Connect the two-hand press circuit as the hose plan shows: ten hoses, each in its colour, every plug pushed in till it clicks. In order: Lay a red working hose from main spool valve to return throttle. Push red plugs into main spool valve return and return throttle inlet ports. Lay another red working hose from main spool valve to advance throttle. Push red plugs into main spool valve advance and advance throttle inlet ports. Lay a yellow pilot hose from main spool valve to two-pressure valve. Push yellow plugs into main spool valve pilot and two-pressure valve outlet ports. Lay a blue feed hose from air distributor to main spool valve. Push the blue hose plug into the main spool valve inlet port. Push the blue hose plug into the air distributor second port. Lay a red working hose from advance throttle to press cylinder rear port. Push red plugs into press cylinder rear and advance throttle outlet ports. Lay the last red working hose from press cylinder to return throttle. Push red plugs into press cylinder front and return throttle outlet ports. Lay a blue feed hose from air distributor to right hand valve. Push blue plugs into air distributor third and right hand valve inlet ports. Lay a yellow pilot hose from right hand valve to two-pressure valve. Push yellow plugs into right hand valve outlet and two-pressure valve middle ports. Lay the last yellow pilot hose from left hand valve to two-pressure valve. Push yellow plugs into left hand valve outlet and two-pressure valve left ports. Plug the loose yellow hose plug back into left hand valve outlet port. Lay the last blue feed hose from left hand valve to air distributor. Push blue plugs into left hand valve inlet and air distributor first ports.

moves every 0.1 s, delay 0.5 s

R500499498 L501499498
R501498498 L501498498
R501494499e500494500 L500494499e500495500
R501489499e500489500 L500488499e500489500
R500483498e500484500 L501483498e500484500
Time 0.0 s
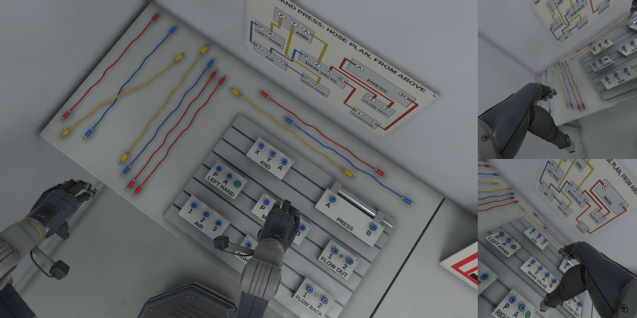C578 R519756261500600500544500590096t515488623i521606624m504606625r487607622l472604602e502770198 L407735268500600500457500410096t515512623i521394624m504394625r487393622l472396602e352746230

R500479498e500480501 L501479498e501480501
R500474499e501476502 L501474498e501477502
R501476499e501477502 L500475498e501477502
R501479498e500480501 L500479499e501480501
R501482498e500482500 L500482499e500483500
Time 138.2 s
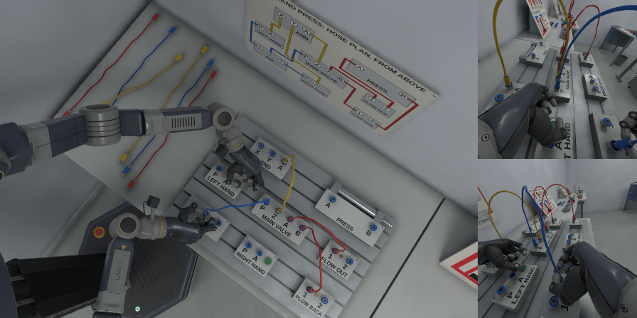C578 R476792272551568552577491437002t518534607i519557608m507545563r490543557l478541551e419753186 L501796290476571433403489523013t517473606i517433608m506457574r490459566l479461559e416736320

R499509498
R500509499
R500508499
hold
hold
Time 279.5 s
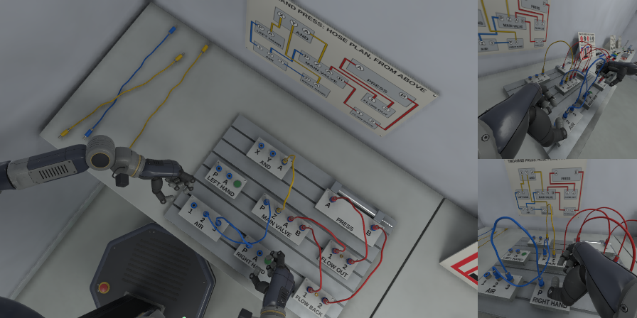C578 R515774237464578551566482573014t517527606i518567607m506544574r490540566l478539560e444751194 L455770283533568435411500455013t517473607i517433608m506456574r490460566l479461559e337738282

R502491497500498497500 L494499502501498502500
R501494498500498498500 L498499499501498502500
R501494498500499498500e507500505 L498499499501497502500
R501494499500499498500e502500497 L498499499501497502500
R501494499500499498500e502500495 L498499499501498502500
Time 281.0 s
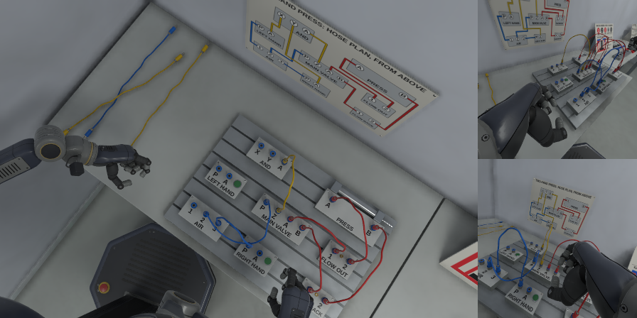C578 R523755229482587545544466583014t517527606i518567607m506544574r490540566l478539560e462754209 L432768292533576444418493443013t517473607i517433608m506456574r490460566l479461559e321732275

R489490525500494489500 L494499500506486511500
R489490525500494489500 L494499500506486511500
R489490525501494489500 L495499500506486511500
R489490525501494489500 L495498500506486511500
R489490525500494488500 L495498500506487511500
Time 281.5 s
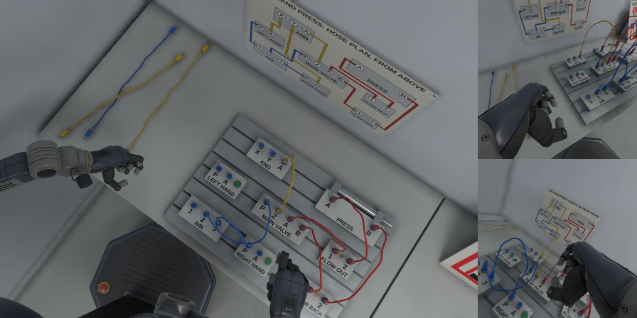C578 R520746241495590544527459587014t517527606i518567607m506544574r490540566l478539560e458754209 L428768293529587460437486424013t517473607i517433608m506456574r490460566l479461559e322734272

R489491525500494489500 L496499500506487511500
R489491524500494489500 L496500500506486511500e529510508
R490491522500494489500 L496500499505486512500e530509508
R491492521501494489500 L496499500505487512500
R492492519501494488500 L497500500506487511500
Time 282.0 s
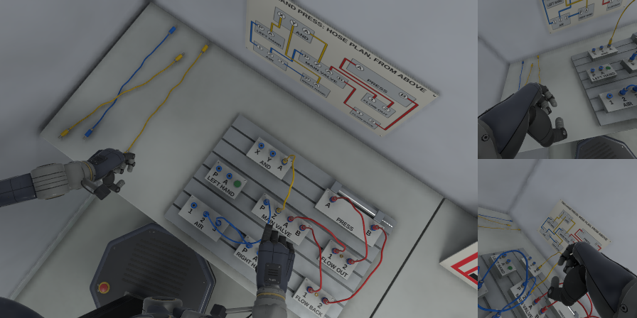C578 R514740255510590543507456589014t517527606i518567607m506544574r490540566l478539560e452754207 L424767294519595477464485408013t517473607i517433608m506456574r490460566l479461559e332740273

R493494514500495490500 L498500499505489509500
R495496509500496494500 L498500499504492506500
R496497507501497495500 L499499499503494505500
R496497506501497495500 L503497500503495503500e521516470
R496497506500497495500 L500499501503494504500e524524443
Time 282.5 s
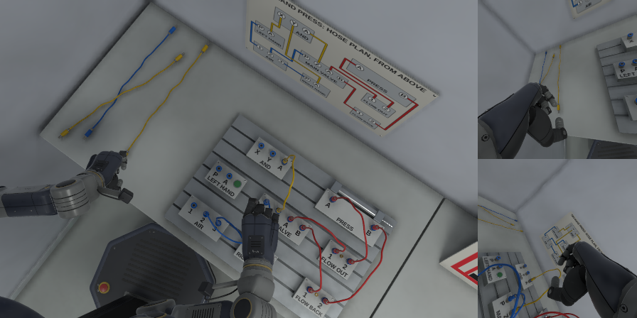C578 R509736269523586545487457589014t517527606i518567607m506544574r490540566l478539560e452754205 L422767295502599490492490401013t517473607i517433608m506456574r490460566l479461559e348745276

R497496506500498495500 L494502498502494506500e519516454
R497496506500498496500 L496501499503495506500e516508470
R496498506500498497500 L497501500502496504500e513505478
L498501500501498502500
L498500500
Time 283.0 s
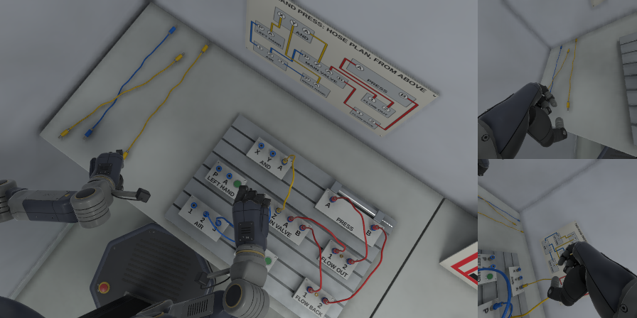C578 R507734274530583547475459588014t517527606i518567607m506544574r490540566l478539560e453754204 L422767296493600496507496400013t517473607i517433608m506456574r490460566l479461559e359751265

hold
hold
hold
hold
L500500500
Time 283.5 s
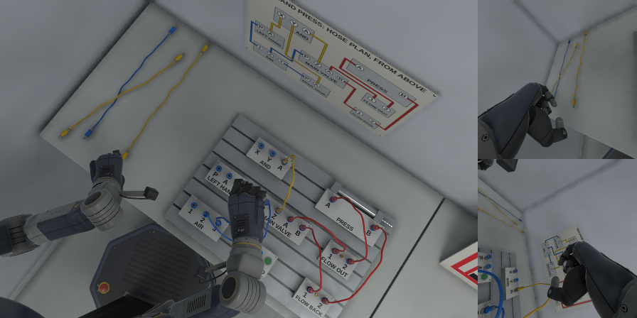C578 R506733277534581548471461587014t517527606i518567607m506544574r490540566l478539560e454754204 L420767296485599498515500401013t517473607i517433608m506456574r490460566l479461559e364754255

hold
L500500499
hold
hold
hold
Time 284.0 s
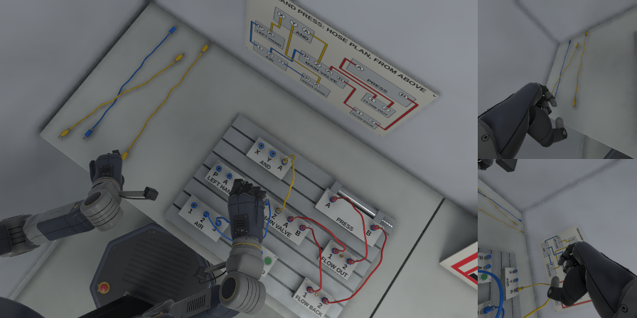C578 R506732277534581548471461587014t517527606i518567607m506544574r490540566l478539560e454754204 L420767296485599498515500401013t517473607i517433608m506456574r490460566l479461559e364754255

B505500507
B514500521
R500500501 B525500537
B534500550
B541501560
B545502566
B546502568
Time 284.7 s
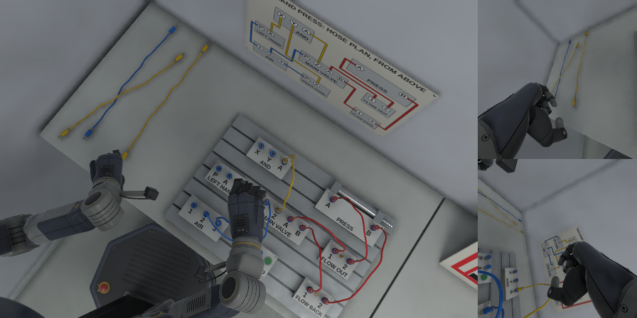C578 R506732279533581549469461587014t517527606i518567607m506544574r490540566l478539560e455754208 L419767297486599498516501401013t517473607i517433608m506456574r490460566l479461559e363754257

B543501565
B539501558
B532501548
B523500535
B513500520
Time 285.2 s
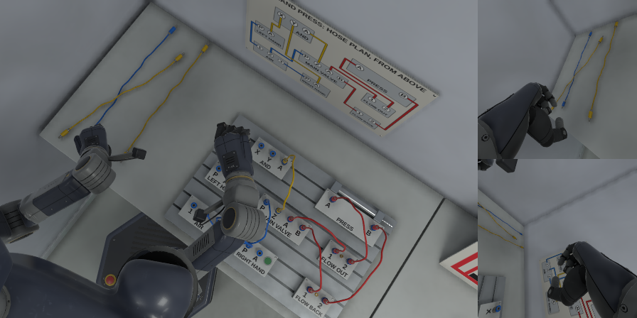C578 R494733320521581554451461578014t517527606i518567607m506544574r490540566l478539560e460754241 L405767319486599495537500407013t517473607i517433608m506456574r490460566l479461559e359754267

hold
hold
hold
hold
hold
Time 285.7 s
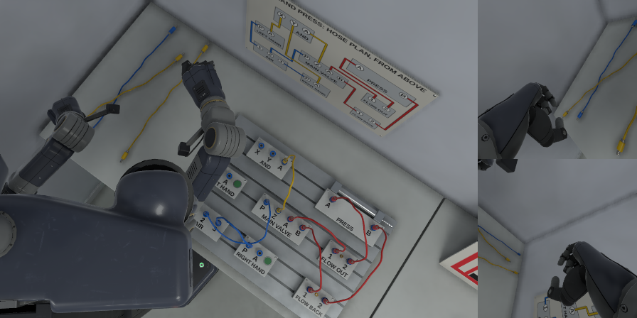C578 R476733352511581557438461568014t517527606i518567607m506544574r490540566l478539560e458754264 L389768334488599492554500416013t517473607i517433608m506456574r490460566l479461559e354754273

hold
hold
hold
hold
hold
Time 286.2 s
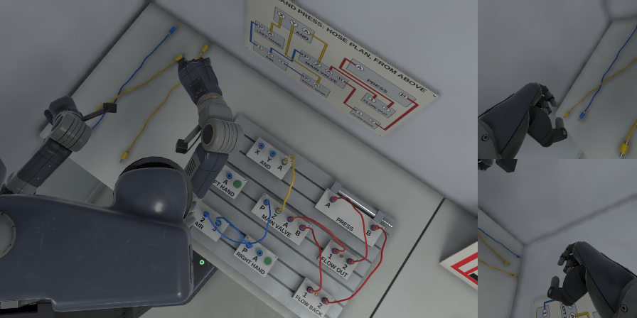C578 R476732351511581557438461568014t517527606i518567607m506544574r490540566l478539560e458754264 L389767333487599493554500416013t517473607i517433608m506456574r490460566l479461559e354754274

R500503505500499499500 L504499501500499500500e509501499
R500507511499499498500 L507500501499498501500e517501497
R500508512499499498500 L509501500499499502500e519501496
R500508511500499498500 L508500500499499502500e519500496
R499509512500498497500 L508499501499498502500e521499496
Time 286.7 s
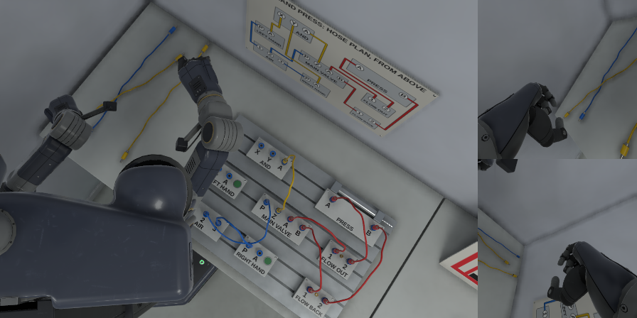C578 R476732352511581557437461568014t517527606i518567607m506544574r490540566l478539560e458754264 L389767333488599492554500416013t517473607i517433608m506456574r490460566l479461559e354754274

R499510513499498497500 L509501500498497502500e523498494
R499510514499499497500 L509502499498497502500e522498494
R500510514500499497500 L509501499498497502500e520498496
R500513519499498497500 L512503498498497502500e522497498
R500520530499497496500 L519508497497496503500e527495497
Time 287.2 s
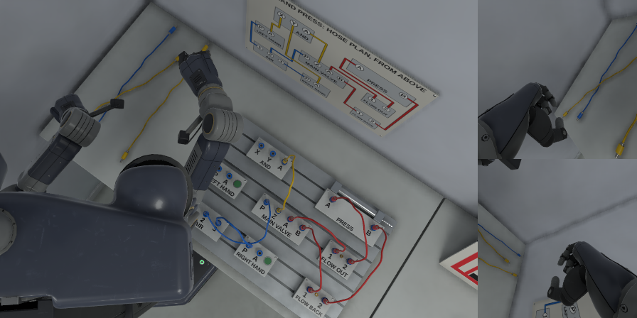C578 R476737358513581557435464567014t517527606i518567607m506544574r490540566l478539560e461754266 L393767334485598490556500417013t517473607i517433608m506456574r490460566l479461559e365754272

R500526538499497494500 L523514494496494505500e529493496
R500528540498497494500 L521520490495494505500e525493495
R500529539498497494500 L516524488495494505500e518494494
R498531536499496494500 L511525486495494505500e513495495
R496534533499496494500 L507525485496494504500e510496495
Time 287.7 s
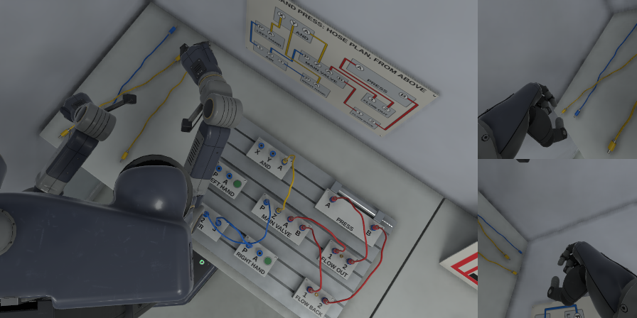C578 R476744368516582555430470565014t517527606i518567607m506544574r490540566l478539560e466755270 L399769334482597485561499421013t517473607i517433608m506456574r490460566l479461559e378752269

R495538530499497493500 L504524485496494504500e509497496
R494540527499497493500 L502523485495494505500e509497498
R493542523499496494500 L501522486495494505500e509496499
R492542518499497494500 L501519488496494504500e510495501
R492541513499497494500 L501517490496494504500e510495503
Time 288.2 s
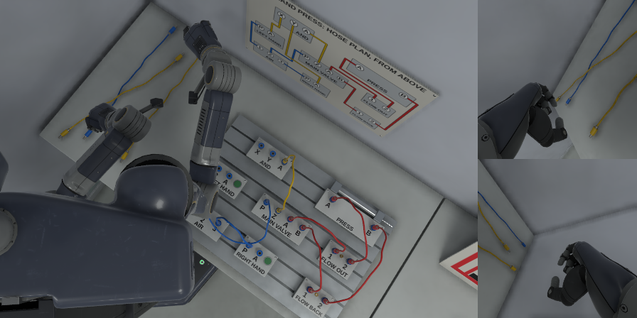C578 R476761390521582553423481561014t517527606i518567607m506544574r490540566l478539560e475753281 L408781328474593473570499429013t517473607i517433608m506456574r490460566l479461559e387749266

R492537509498496494500 L501515490496495504500e510496503
R493531507498497494500 L500513491497496502500
R494524506499498496500 L500511493499498501500
R495518504 L499509494
R496512502 L499506495
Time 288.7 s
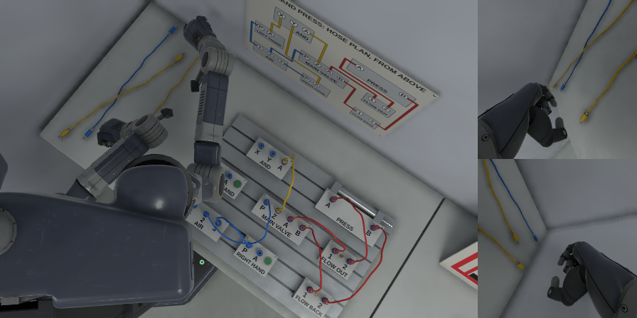C578 R473784404528581552418492557014t517527606i518567607m506544574r490540566l478539560e478751289 L410793320470587462578500438013t517473607i517433608m506456574r490460566l479461559e392747266

R498505500 L499502497
hold
hold
hold
hold
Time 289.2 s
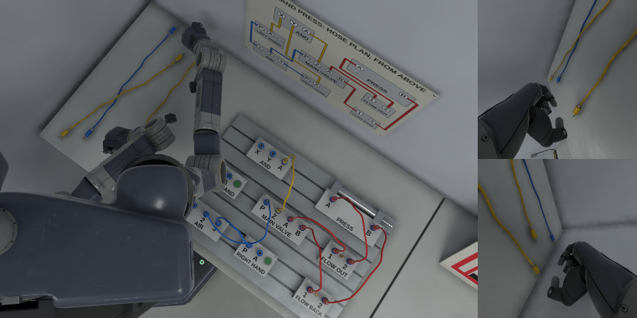C578 R471799408532580551415500553014t517527606i518567607m506544574r490540566l478539560e478750294 L410800316468585458581501441013t517473607i517433608m506456574r490460566l479461559e394747266

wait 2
R498498499
R498498500
hold
R499499499
hold
R499500499 L499501499
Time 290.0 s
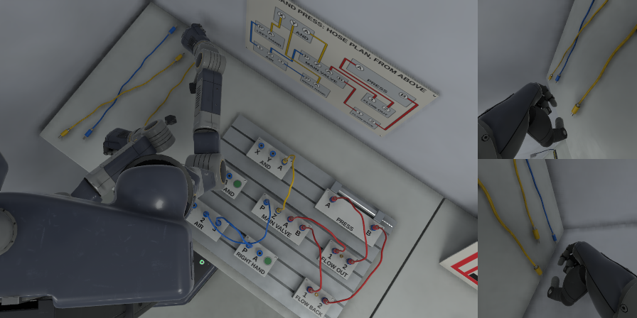C578 R471800408532580551415500553014t517527606i518567607m506544574r490540566l478539560e478750294 L410800316469585458581501441013t517473607i517433608m506456574r490460566l479461559e394747266

R499507499500501499500 L499508501499497500500
R499517500500502499500 L499517504499494500500
R500524500500503499500 L499523505500493499500
R500525500501503500500 L498525504500493499500
R499521499501502500500 L498521502
R499516499 L499516500
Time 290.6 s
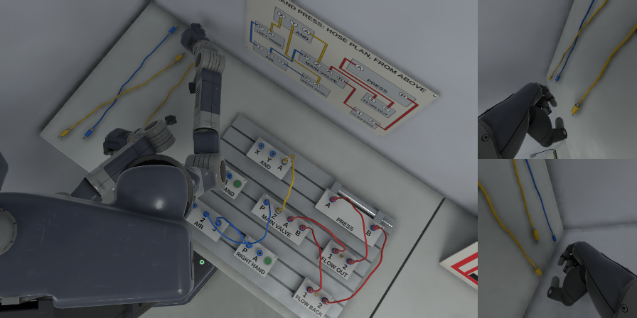C578 R470801408532580551416500554014t517527606i518567607m506544574r490540566l478539560e478750294 L410802316469585456582500443013t517473607i517433608m506456574r490460566l479461559e394746267

R499508499 L499509499
hold
hold
L499501499500500500500
Ri499499501
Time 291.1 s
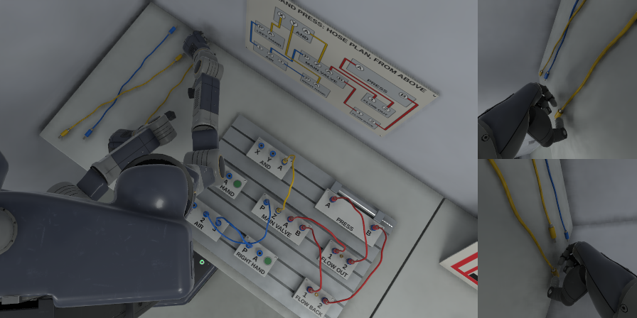C578 R471814408535580550418500557014t517527606i518567607m506544574r490540566l478539560e478749296 L410814318474584453587499450013t517473607i517433608m506456574r490460566l479461559e398743273

Rt500503501i500497501 Lt500497500i500503501
Rt500505501i500496501 Lt501495500i501505500
Ri500495500
Ri501495500 L500501499i500505500
Ri501495500 Li500504500
Rt501501499i501495500 Lt500499500i500504501
Rt500502499i500495500 Lt500498500i500504501
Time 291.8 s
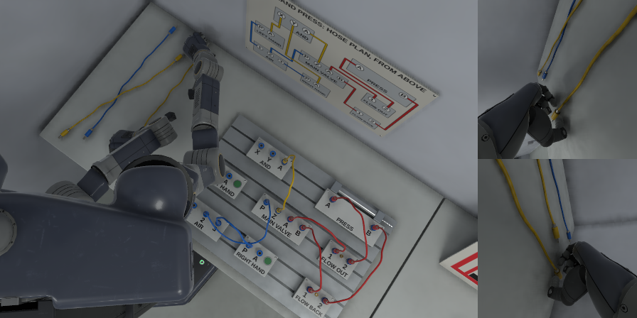C578 R470814408535579550418500557010t517529607i517565608m506544574r490540566l478539560e478749297 L410814318473585454587500450010t517471606i517435608m506456574r490460566l479461559e398743273

Rt500503500i500495500 Lt500497500i500504501
R500501498t500501500i500500501 Lt500497500i500505500
Rt501502499i501498499m500500499r500500499l501500499 Lt500500499i500501500
Rt501506497i501494497m500500497r500500497l501500497 Lt501497498i501504498m500500498r500499498l500500499
Rt501508495i501491495 Lt501493496i501507496m500500497r500500497l500500497
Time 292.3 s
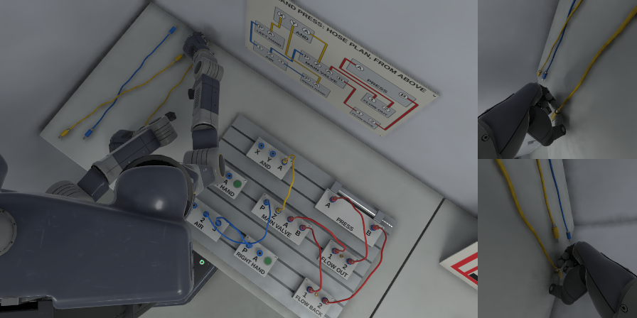C578 R470814409535579550418500557004t517533606i518559608m506544574r490540566l478539560e478749297 L410814318473585454587500450004t517467606i518440607m506456574r490460566l479461559e398743273

Ri501492496m500500497r500500497l501500497 Lt501491496m500500497
Rt501509496i502491496m500500497r500500497l501501497 Li502508496m500500497r500500497
Rm500500497 Lm500500497r500500497l501499498
R499501498m500500497r500500497l500500498 Lm500500497l501499498
Rm500500497r500501497l500500498 L500501499i501509496m500500497r500500497l501499498
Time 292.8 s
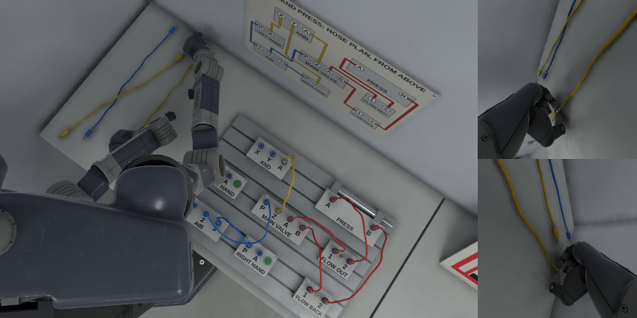C578 R470814408535579550418500557002t517534606i518558607m506544572r490540564l479539558e478749297 L410814318474585454587500450002t518466606i518442607m507456572r490460564l479460558e398743273

Lm500500497l500500498
Rm500500497r500501498l500501498
Lm500500497r500499497l500500498
hold
Rm500501498r500501499l500501499
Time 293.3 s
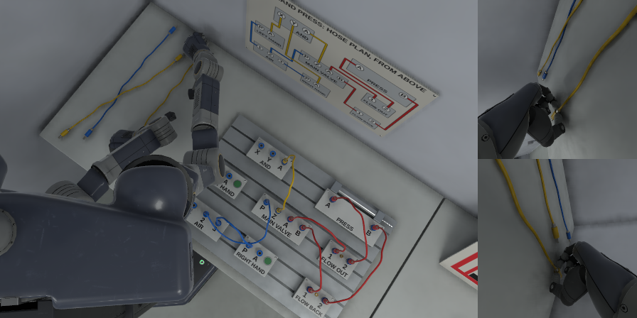C578 R470814408535579550418500557002t518534606i519558608m506544567r490540559l479539554e478749297 L410814318473585454587500450001t518465606i519442607m507456568r490460560l479459554e398743273

Lm500499498r500499499l500499499
R499500497 L499500499
R497493496r499501499l500501499 L500494501
R496483495 L502485502r499498499
R497474495500502503500t501506497i500494496r499501499 L502477503501501499500t501494497i501506497
R497471494500504506500t501503499i500496498r500501499 L501473502502502498500t501497498i501504498
R498469495501506511500t501503498r500501500 L500472501503505495500
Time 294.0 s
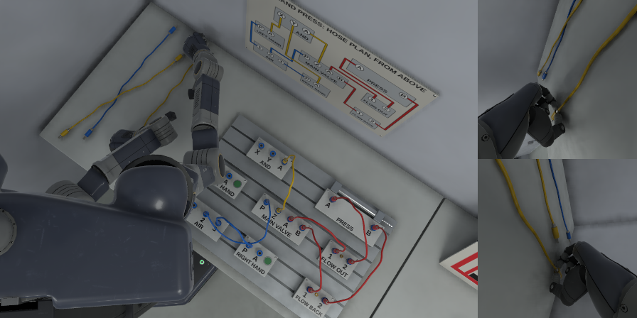C578 R470814408535579550418500557002t518534606i519557608m506545563r490541557l478541552e478749296 L410814318474585454587500450002t517466606i518442607m507456563r490459557l478459551e398743273

R498467496501508515500 L500472501505509491500t500496498m500500501
R498466496501509516500m500500501l501500501 L500470500507511489500
R498466496501509516500 L500469500508511489500t500495498i501505497e480509484
R499466496501509516500 L499470500507511490500t501494498i501506497
R499466496501509516500 L499470501507511490500t501493497i501507496m500500499
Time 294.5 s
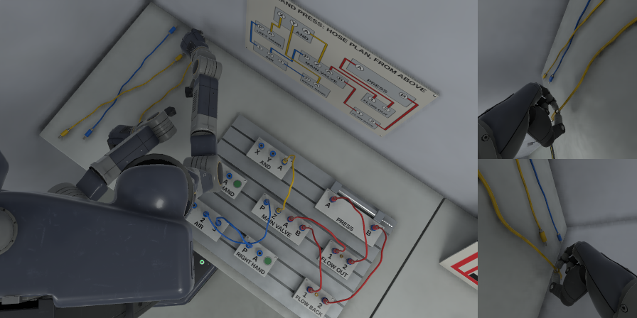C578 R469803406531582549420494560002t518534606i518557608m506545563r490543556l478542551e476751290 L411804320475586456586499448002t518466606i518442608m507455562r489457556l478458551e395745269

R499467495501508516500 L500470500507510489500t501492497i501508496
R500467493500508516500 L499470500507510489500t501491496
R501467491500509516500 L499470501507511490500t500493497i501507496
R502468489501509516500 L500470503507511490500t500496498i501505497
R502470485501509517500 L501471505507511489500t500497499i501504498
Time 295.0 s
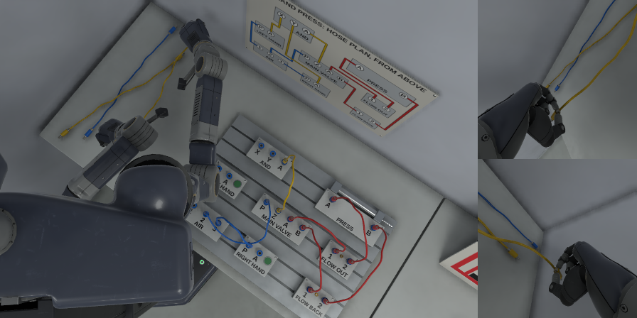C578 R468784404513588546437471572002t518534606i519557608m506545564r490543556l478542551e474752286 L412787322486595472572491431002t518466606i519442608m507455563r489457556l478458551e383751261

R503471483501509517500 L502472507507511489500m500500501
R505473480501508516500t500504498 L502473510508510490500
R506475478501508516500 L504474512508510489500r500500501
R507477476501509516500 L506477514507511489500
R507479474501509516500t500505498i501494497 L506479517507511489500
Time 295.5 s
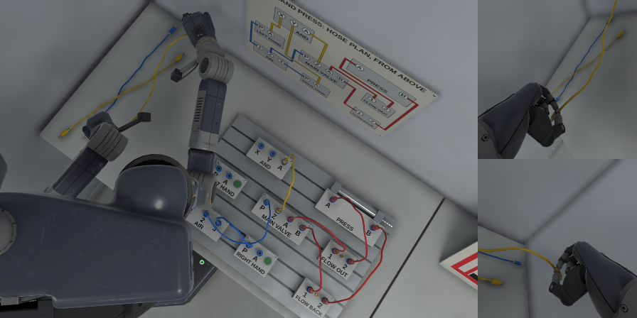C578 R468766400493588547463454580002t518534606i519557608m506545564r490543556l478542551e471753281 L413771324502599487553488416002t518466606i518442608m507455562r489457556l478458551e374753260

R508481472501509516500t500506497m500500499 L507481519508510489500
R508483471501508516500t500507497i501493496 L507483521508510489500t501496498
R508483471501508516500t500508496i501492495l500500499 L508486522507511489500r500500499
R508483472500509516500t500509496i502491495 L509487523507511489500t501495497i501505497
R508484472500509517500 L509489524508510489500t500494497i501506496
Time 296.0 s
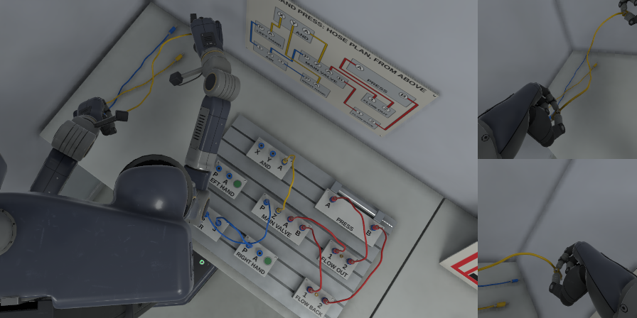C578 R471752388474581552493445583002t518534606i519557608m506545564r490543556l478542551e466755271 L416757331521598498532492406002t518466606i519442608m507455563r490457557l478458551e373753261

R508484471501508517500 L509490524508510489500t500493497i501507496e505499503
R508484471501508516500 L509491523507511489500i501508496m500500499e507499504
R508484472501508516500 L509491522507511489500t501491496e506499506
R507486474501508516500 L508492521508511489500i502508495e504499506
R506487476501509516500 L507493519508511489500i502509495e504499507
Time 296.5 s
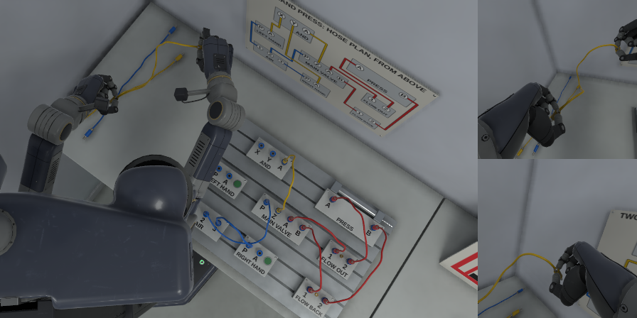C578 R475742373460570559525447581002t518534606i519557608m506545563r490543556l478542551e456753259 L422748344541591505511500401002t518466606i519442608m507455563r490457556l478458551e375753264

R505488478501509516500t501507496i501492495 L506494517507510488500
R505490480501508516500t501504498i500495497e478490491 L505494515507510488500
R504491482501507514500t501503499i500496498e480491494 L504495514507509491500
R503492485500506511500 L504496512505507493500
R502495491500503507500l500500501 L503497506503504495500t501492497i501508496
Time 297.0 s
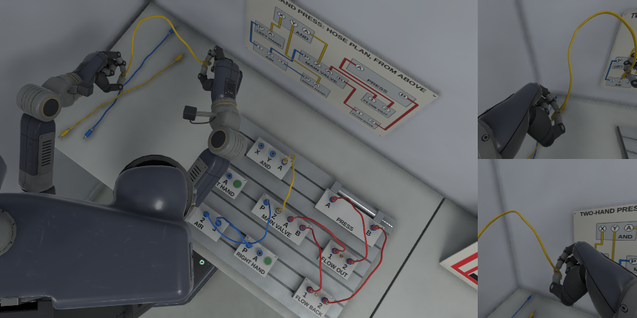C578 R479733358450554568553458573002t517534606i520557608m506545563r490543556l478542551e445749249 L428743357560580506491514401002t518466606i519442608m507455562r490457556l478458551e379752268

Rm500500501 L501498501t500495498i500506497
Lt500496499i500505498
Lt500496498m500500501
hold
hold
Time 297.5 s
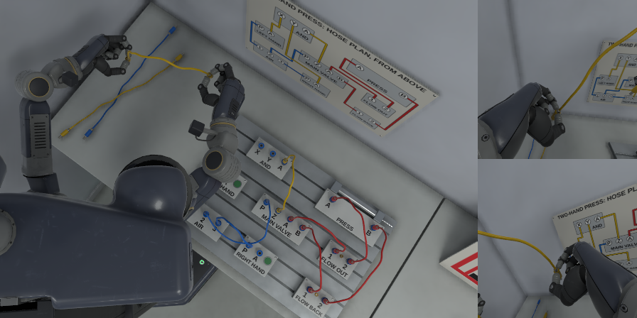C578 R482728349448540575572473564002t518534607i519557608m506545563r490543556l478542551e436745245 L431740366574568503479528406002t518466606i519442608m507455562r490457556l478458551e381751272

hold
R500500498
hold
hold
hold
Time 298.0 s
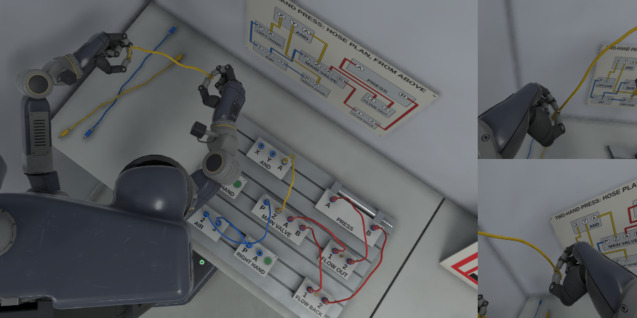C578 R482728349448540575572474564003t518534607i519557608m506545564r490543556l478542551e436745245 L431739366574567504479528407002t517466606i518443608m507455563r490457556l478458551e381751272

B500500498
B500501492
B499502483
B498502473
B498503464
B498504455
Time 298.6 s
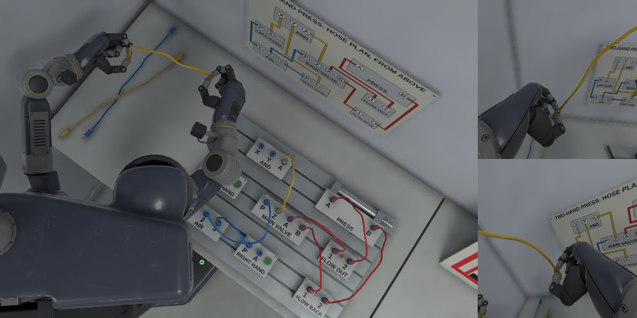C578 R482728349448540575572474564003t518534607i519557608m506545564r490543556l478542551e436745245 L431739366574567504479528406002t517466606i518443608m507455563r490457556l478458551e381751272

B498505447
B497506440
B497506435
B497506430
B497507426
